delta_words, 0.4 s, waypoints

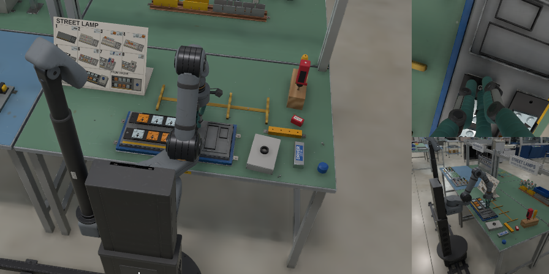R 9 1388 1263, 1 100 -1, 81 -1 -59, 12. Base. Camera 1453, 3 76 65, 100 -3 0

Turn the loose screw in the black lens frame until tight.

R right 0 tipaway 0 close 11 B500500500
